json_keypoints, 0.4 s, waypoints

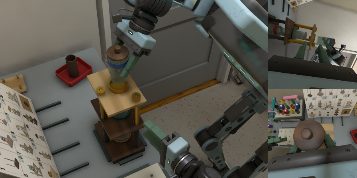R 536 -105 361, 60 13 -79, 21 -98 0, 56. L 528 68 271, 24 -97 0, -1 -1 100, 36. Camera 793 544 1066, -28 -59 -75, -90 43 -1
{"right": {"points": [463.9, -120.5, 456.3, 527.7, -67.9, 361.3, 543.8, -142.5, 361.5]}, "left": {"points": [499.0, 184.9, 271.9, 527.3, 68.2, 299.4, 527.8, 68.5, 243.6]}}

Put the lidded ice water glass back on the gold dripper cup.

{"right": {"points": [465.0, -120.3, 453.0, 529.6, -71.9, 358.0, 543.9, -138.1, 358.2]}, "left": {"points": [498.9, 184.9, 272.1, 527.2, 68.2, 299.5, 527.7, 68.5, 243.8]}}
